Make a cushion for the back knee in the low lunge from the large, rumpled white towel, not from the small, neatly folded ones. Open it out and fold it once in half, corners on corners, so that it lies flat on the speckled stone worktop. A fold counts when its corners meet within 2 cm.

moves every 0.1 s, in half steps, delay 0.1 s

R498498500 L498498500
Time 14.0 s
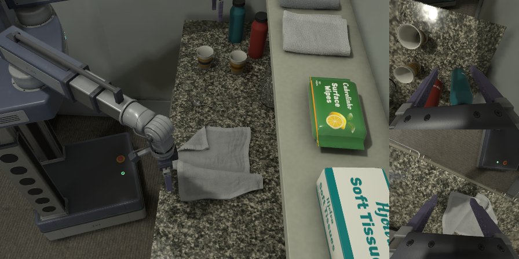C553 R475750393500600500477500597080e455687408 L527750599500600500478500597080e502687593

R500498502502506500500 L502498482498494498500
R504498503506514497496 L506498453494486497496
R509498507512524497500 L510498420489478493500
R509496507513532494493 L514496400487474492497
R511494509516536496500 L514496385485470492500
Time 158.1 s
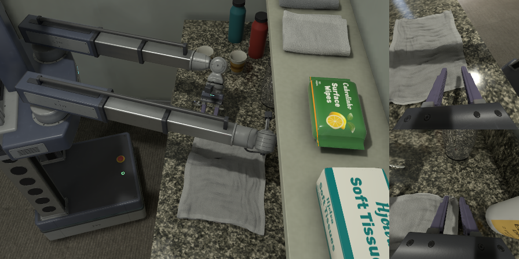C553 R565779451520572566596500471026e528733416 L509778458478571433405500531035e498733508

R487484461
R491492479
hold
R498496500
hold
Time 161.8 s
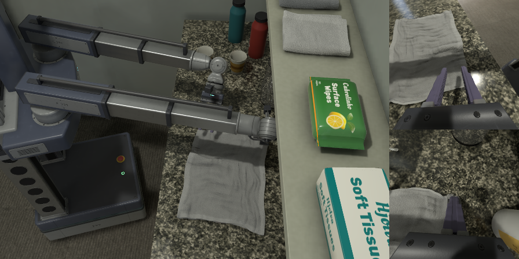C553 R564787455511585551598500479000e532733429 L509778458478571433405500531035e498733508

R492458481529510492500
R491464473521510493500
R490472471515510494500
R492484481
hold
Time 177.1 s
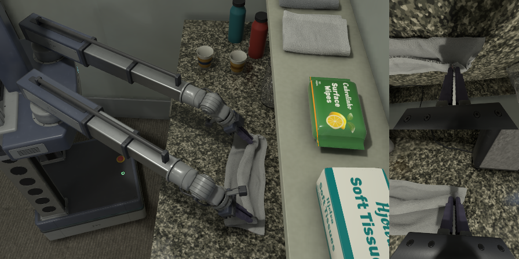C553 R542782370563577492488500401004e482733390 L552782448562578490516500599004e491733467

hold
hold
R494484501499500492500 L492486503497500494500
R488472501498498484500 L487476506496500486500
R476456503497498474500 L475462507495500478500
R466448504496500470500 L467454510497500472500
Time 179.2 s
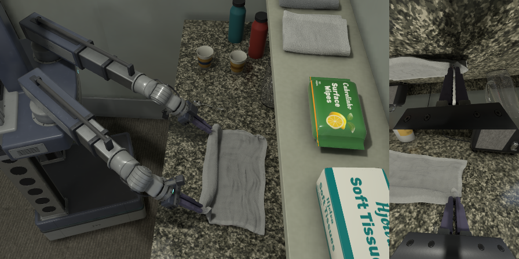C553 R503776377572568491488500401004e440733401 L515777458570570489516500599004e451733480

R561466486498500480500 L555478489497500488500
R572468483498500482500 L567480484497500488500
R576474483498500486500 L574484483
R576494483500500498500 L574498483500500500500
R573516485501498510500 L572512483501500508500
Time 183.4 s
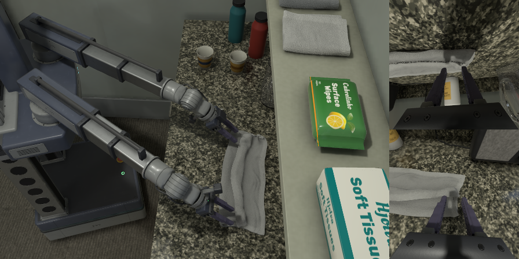C553 R526780371567573491487500401036e465733393 L538780452566574489517500599036e475733473

R497510508501506510500 L505510507501512510500
R497514508501504512500 L505514509501506512500
R497518508502502514497 L507518507502502514500
R497520508502500516497 L505520507504500516497
R499520510502500518500 L505522505504500518500
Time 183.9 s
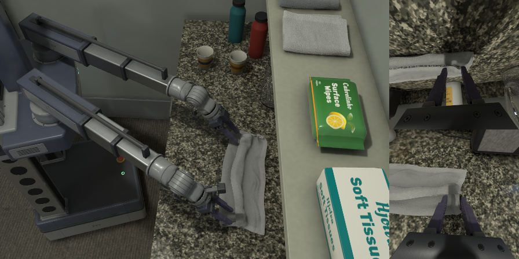C553 R526784373559580491484500401030e469733394 L539784453558580486523500597030e481733475

R501520508502500520497 L503522506504500520497
R503520506502500520500 L503518506504500518500
R504516503502500518497 L505516505504500516497
R508510501501500512500 L508510503501500512500
R512504501501500506497 L512504501501500506497
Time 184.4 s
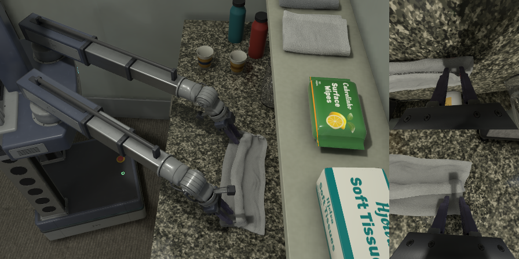C553 R527788374548588492484500401024e477733394 L540788454547588489523500597024e489733474

R516500498 L518500498
R522498497500500502497 L522498497500500502497
R528498495 L528498497
R529496492500500500497 L528498499500500500497
R531496490 L528496497
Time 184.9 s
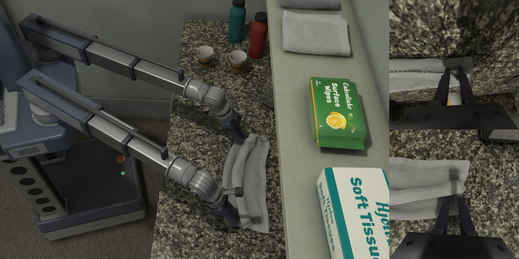C553 R532789373546588492484500401015e483733392 L546789453545589489523500597015e496733473

R531496490500500498497 L528496499500500498497
R531496492 L530496498
R529496492500500500497 L530494498500500496497
R529496492 L528490497497500494500
R531496490500500500497 L528488497497500492497
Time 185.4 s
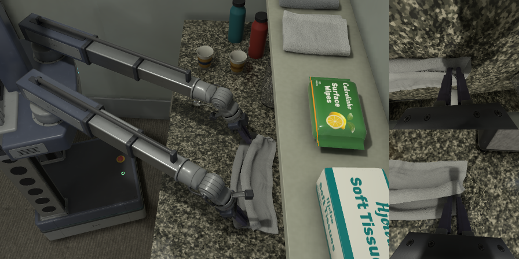C553 R539789370546588493484500401009e490733389 L553788452547587489523500597009e501733472

R531494490 L528486499497500490500
R529494488500500498497 L526482499498500486497
R527492489500500496500 L524478499496500484500
R525490491499500492500 L520476498496500482500
R519480494498500484500 L516472500496500480500
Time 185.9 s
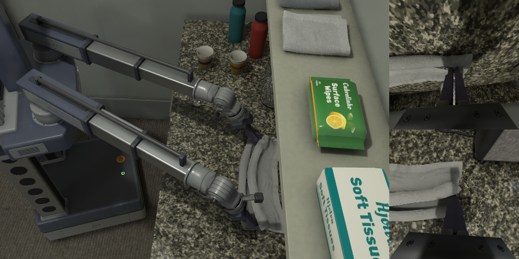C553 R546788367548587493484500401000e495733386 L559785451556582487523500597003e502733472

R512468497495500476500 L508466501495500476500
R498454500494500468500 L498462502495500476507
R490450503494500468500 L490464503495500478500
R488462503495500476500 L490474503496500486500
hold
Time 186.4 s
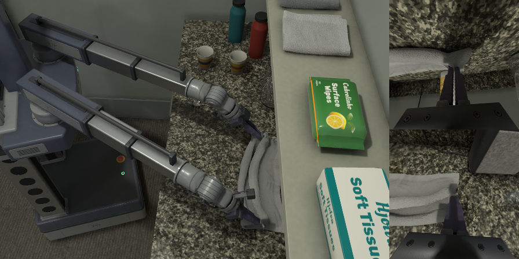C553 R547780367565575489484500401000e485733389 L559778452568571484523500597003e494733474

hold
hold
hold
hold
hold
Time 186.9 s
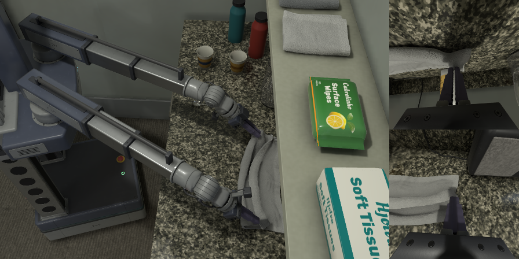C553 R547780367566574489484500401000e485733389 L559778452569571484523500597003e494733474

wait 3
R500496502
hold
hold
R491498511500496500533
R484498518500492502500
R479502525500490504500
R477506527501490506500
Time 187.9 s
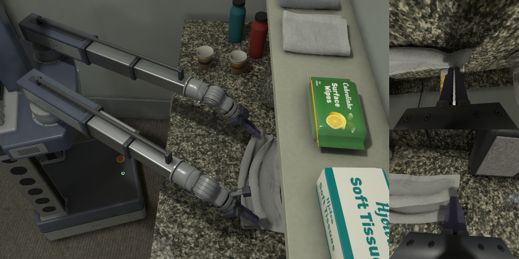C553 R545780369566575491487500401004e483733390 L559778452569571484523500597003e494733474

R479510527501490510500
R479516525502490514500
R484520518502492518500
R489524511502496520500
R495522507501498522500
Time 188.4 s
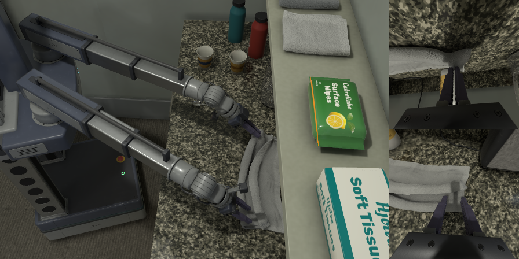C553 R541784374559581497495500400033e484733391 L559778452569571484523500597003e494733474

R496520502500500520500
R498514502500500516500
R498508500501500512500
R498504502501500508500
R498502502
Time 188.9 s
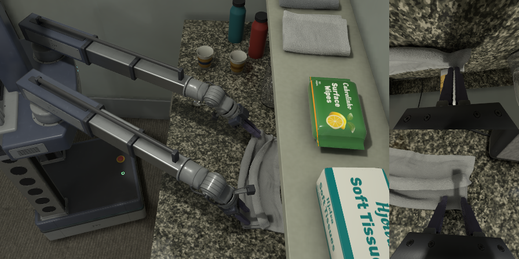C553 R541789374547588498495500400033e490733390 L559778452569571484523500597003e494733474

hold
hold
R500498500500500500496
R500498502
hold
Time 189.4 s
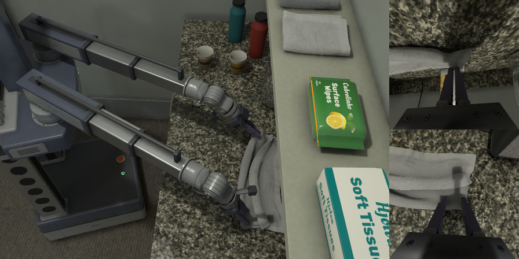C553 R541789374546589498495500400029e491733390 L559778452569571484523500597003e494733474

R500496502498500500496
hold
R500496502500500500496
hold
R498496500500500500496
